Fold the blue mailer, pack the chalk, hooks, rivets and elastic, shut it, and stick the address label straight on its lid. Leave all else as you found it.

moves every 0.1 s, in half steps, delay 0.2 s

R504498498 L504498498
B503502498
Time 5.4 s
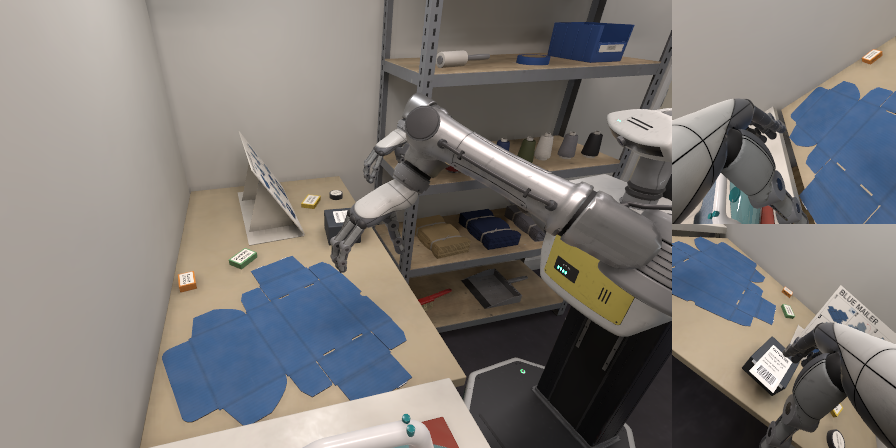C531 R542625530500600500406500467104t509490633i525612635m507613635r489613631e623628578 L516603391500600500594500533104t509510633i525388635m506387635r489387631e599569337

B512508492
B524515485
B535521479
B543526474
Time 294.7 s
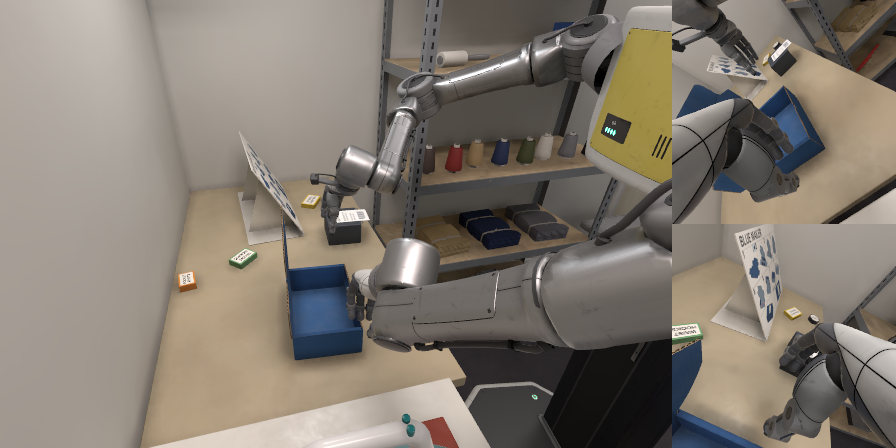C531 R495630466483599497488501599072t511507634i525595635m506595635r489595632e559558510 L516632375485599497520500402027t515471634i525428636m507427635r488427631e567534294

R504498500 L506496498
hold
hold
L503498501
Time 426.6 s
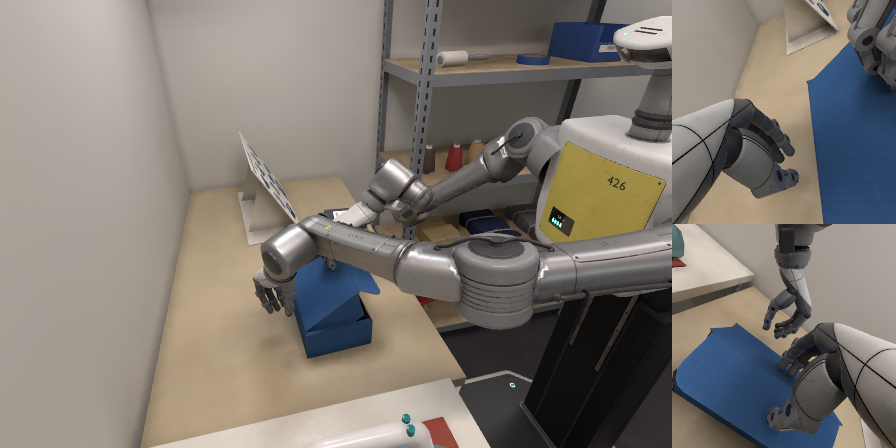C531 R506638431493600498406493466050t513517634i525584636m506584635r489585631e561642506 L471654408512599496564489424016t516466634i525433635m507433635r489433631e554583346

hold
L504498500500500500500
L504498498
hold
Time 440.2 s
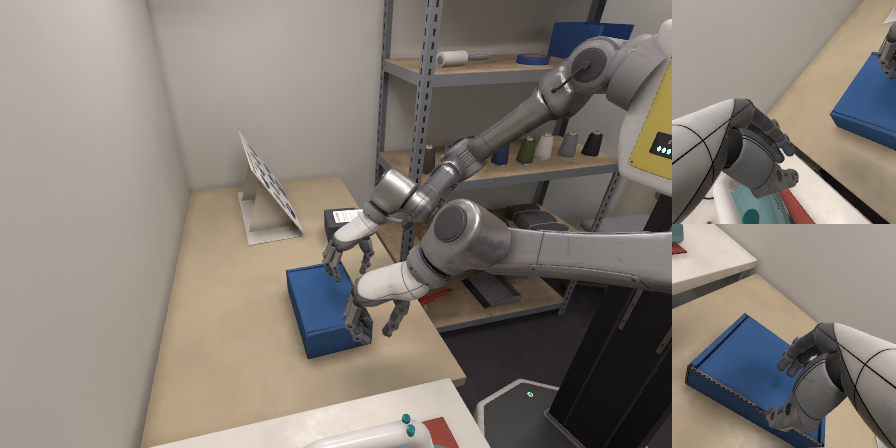C531 R509644428500600500404500471050t513518634i525584635m507584635r489585631e593600502 L517619359500600500599500485017t516466634i525433635m507433635r489433631e607540299

Rt497480500i495518501m499467469r499465476
Rt497477499i494522498m500470458r500461456
Rt497483498i494515497m501487465r503476452
Rm501497478r501494468
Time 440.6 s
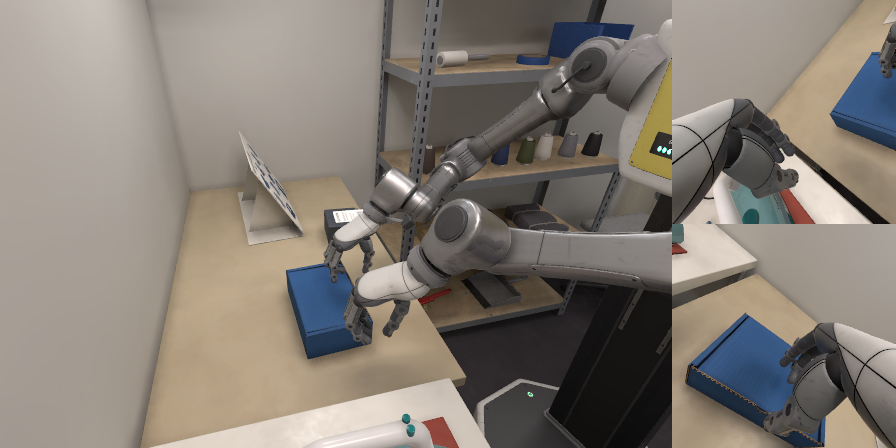C531 R509644428500600500404500471057t511507635i522597637m505562620r486566623e593600502 L517619359500600500599500485017t516466634i525433635m507433635r489433631e607540299

Rm501499490
Rr500501495
R503496503501500502500t500504501i500498501
R513492531507506512500t501508501i500495501
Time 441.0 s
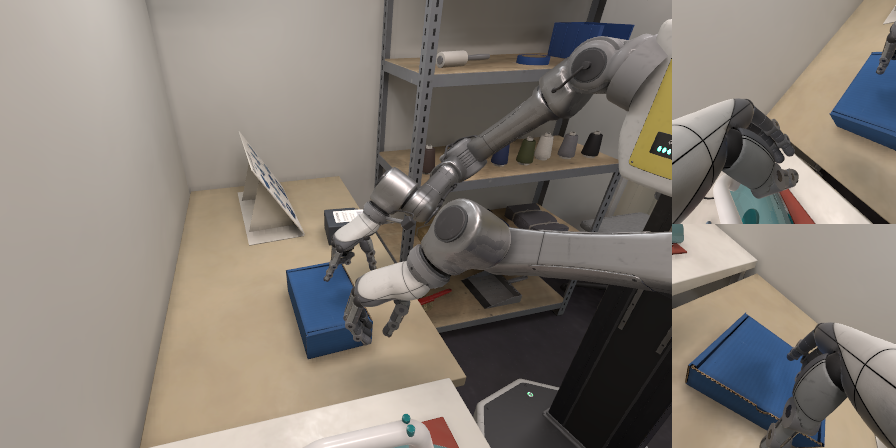C531 R509644428500600500404499471073t509490633i516611635m507548582r489543573e593600502 L517619359500600500599500485017t516466634i525433635m507433635r489433631e607540299

R526486563514512523500t501510501i500492501
R534482579518514527500t502510500i500491500
R533482581520514528500t502510500i500491500
R531484580521516530500t502510500i500491500
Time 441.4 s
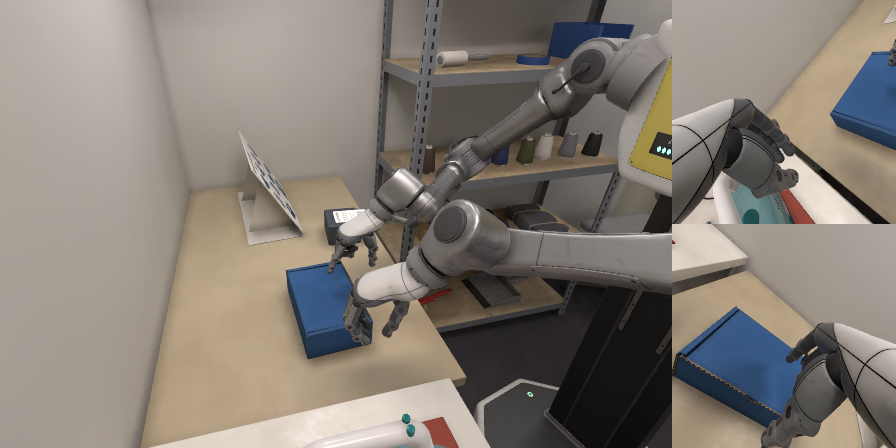C531 R511643436491599505403493475062t510498634i516605636m507547581r489544572e599601506 L517619359500600500599500485017t516466634i525433635m507433635r489433631e607540299

R530484578521516530500t502510500i500490500
R531486580520516528500t502510500i500490500e563498528
R531486580518514529500t501510500i500491500e563496528
R531484580519514531500t501509500i500491500e566498523
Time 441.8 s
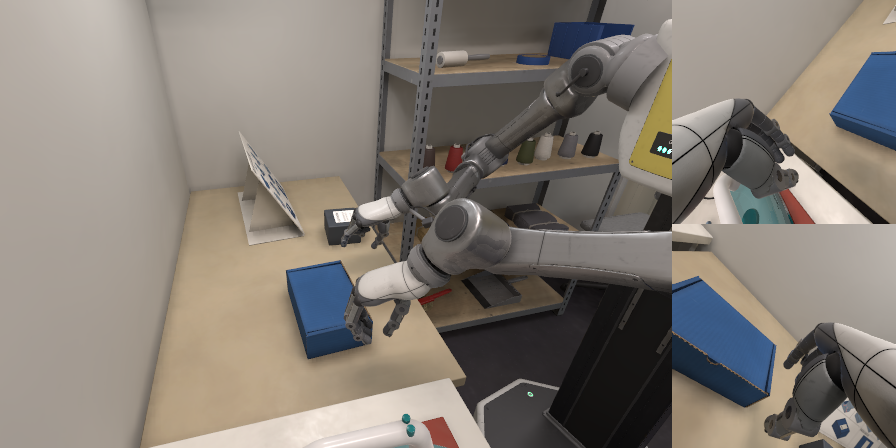C531 R517639454471593521405474484042t512511634i516592636m507547581r489544572e614602514 L517619359500600500599500485017t516466634i525433635m507433635r489433631e607540299

R532486582521516530500t501508500i500490499e563498517
R529486581521516530500t501507500e558494515
R529486581521516530500t501506500i500494500e555494512
R529486581521516530500t500502500i500496500e550492512
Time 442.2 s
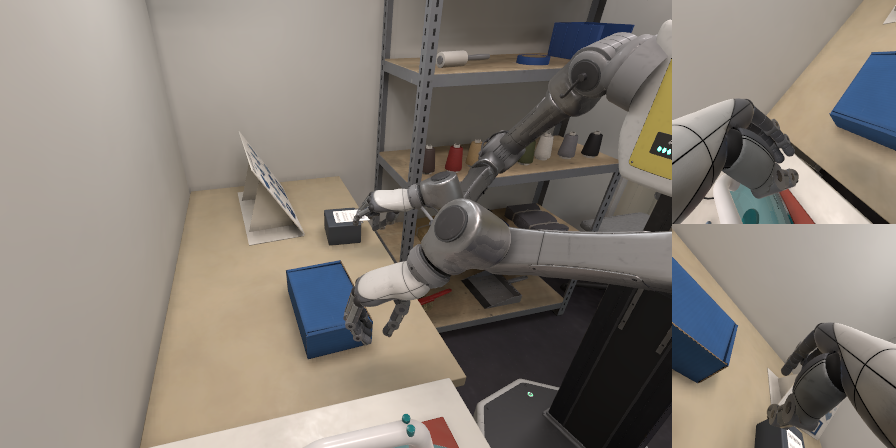C531 R522635473455581538411456489025t514522634i516579636m507547581r489544572e629601520 L517619359500600500599500485017t516466634i525433635m507433635r489433631e607540299

R529488581521516530500t500501500i500498500e544490512
R529488581521516530500t501513497i502487497m500500497r500500498e537490511
R527488577518514529500t500502500i500499500m499500500r500500499
R519490551512508519500t501508498i501493498m499500499r500500499
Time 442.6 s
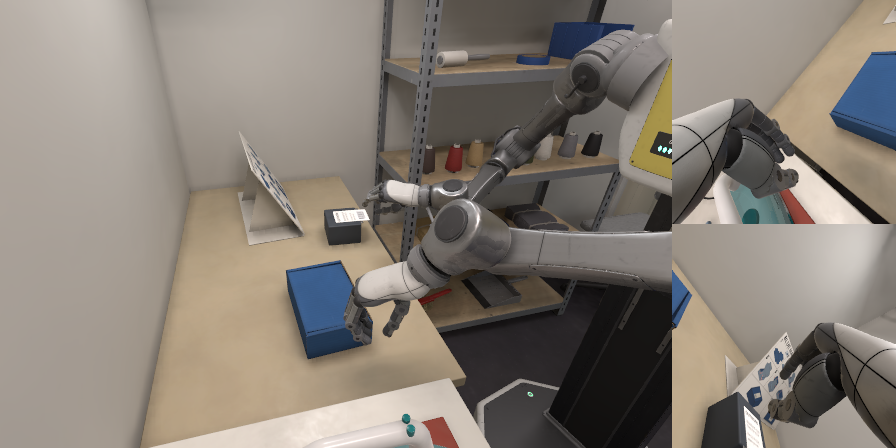C531 R528632491445563554422439491017t515527634i516574635m507547581r489544572e641598523 L517619359500600500599500485017t516466634i525433635m507433635r489433631e607540299

Rt499495501i499506501m500500501r500500501
R503498501503502501500
hold
R504500500
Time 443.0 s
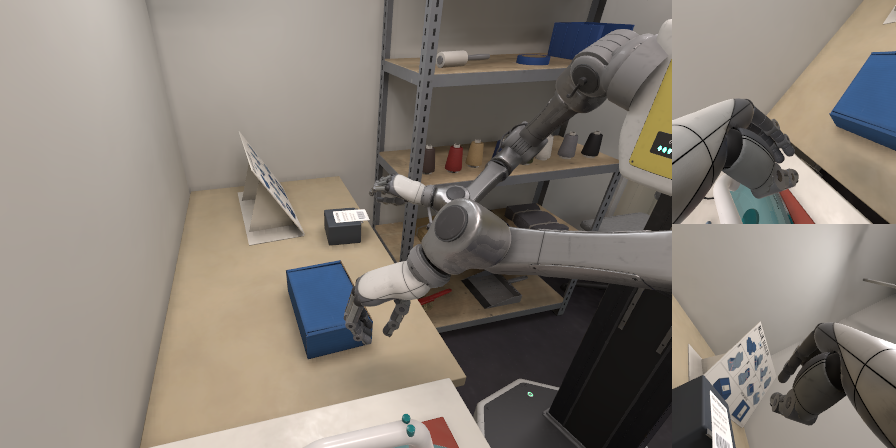C531 R531630503440550563430429490007t516534633i517567634m507547579r489544571e645596525 L517619359500600500599500485017t516466634i525433635m507433635r489433631e607540299

R509520511
R513546521t500499500
R514558524
R514560524
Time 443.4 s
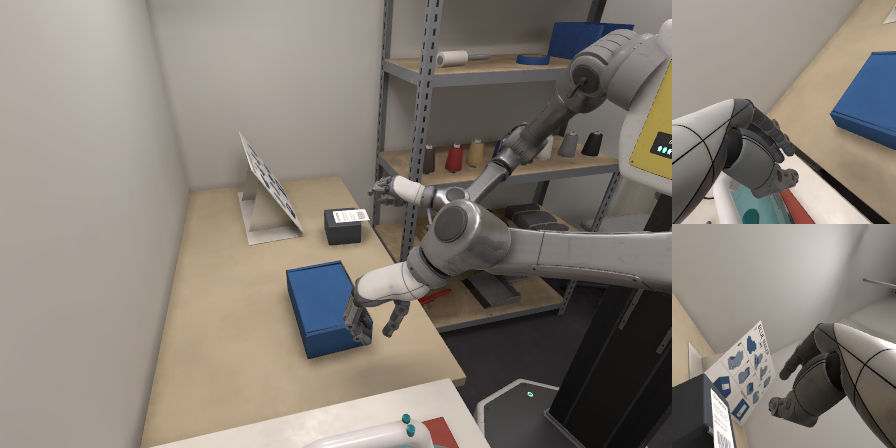C531 R532632503441550563430429490014t515529634i517573635m507547580r489544571e646597524 L517619359500600500599500485017t516466634i525433635m507433635r489433631e607540299

R513558527e495504498
R510556529e488502498
R503554533
R496550538
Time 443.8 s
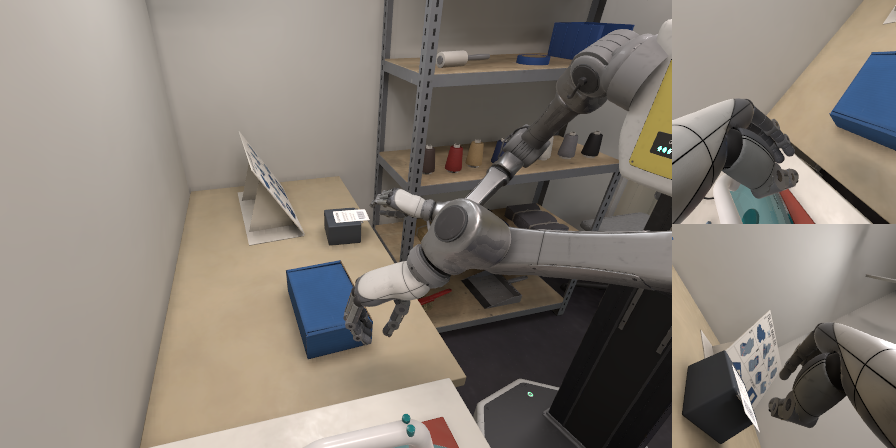C531 R534646509441550563430429490015t515529634i517573635m507547580r489544571e647598523 L517619359500600500599500485017t516466634i525433635m507433635r489433631e607540299

R491528536
R488506529
R488498522
R484496519
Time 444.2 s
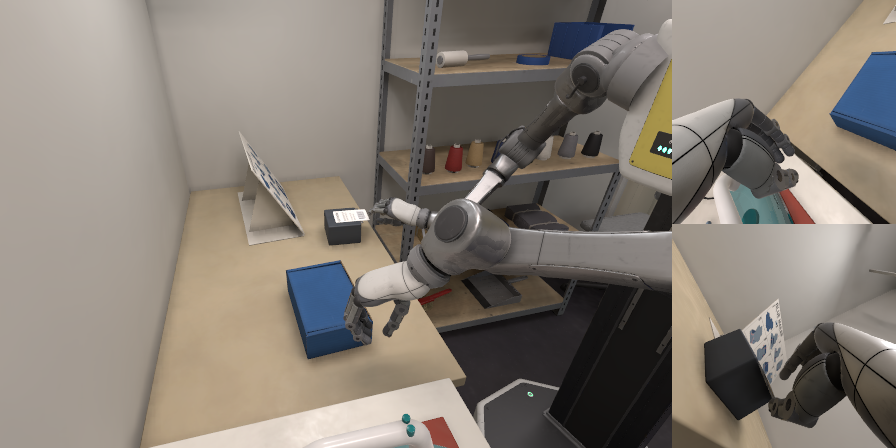C531 R533656517441549563430429490015t515529634i517573635m507547580r489544571e643598523 L517619359500600500599500485017t516466634i525433635m507433635r489433631e607540299

R481496517
R477496514
R485498506
R496498502
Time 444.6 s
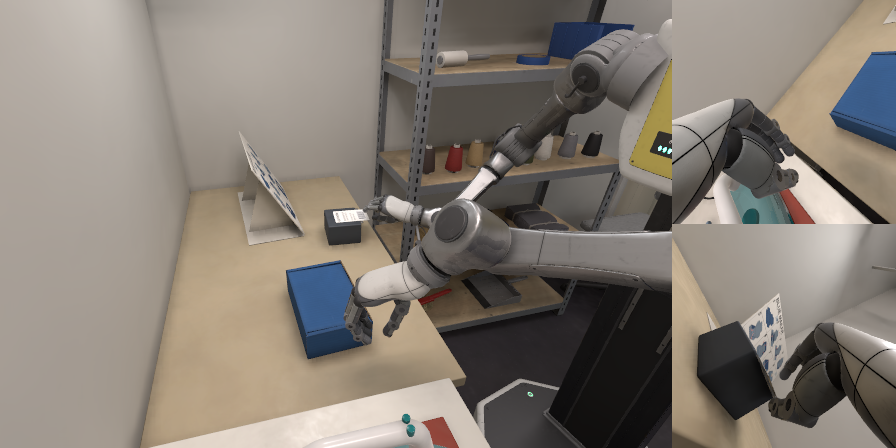C531 R529656522441550563430429490015t515529634i517573635m507547580r489544571e640597524 L517619359500600500599500485017t516466634i525433635m507433635r489433631e607540299

hold
hold
hold
hold
